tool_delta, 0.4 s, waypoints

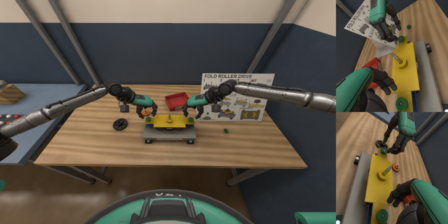R 124 447 374, 1 100 -1, -91 1 42, 38, tips 15 20 125, 23 73 125, 6 73 126, -10 40 66, -22 39 59. L -105 448 376, 0 100 0, -91 0 -41, 40, tips 15 -19 124, 24 -74 125, 6 -74 125, -10 -40 66, -22 -39 60. Base. Head 0 47. Camera 605, 0 75 66, 100 0 0

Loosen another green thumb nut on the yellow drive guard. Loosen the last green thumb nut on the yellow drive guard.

R499500522500500501499t500500500i500500500m501499500r500500500l501500499 L500500521500500500496t500496500i499501500m500501500r500500499l500500500 B500500500 E500499
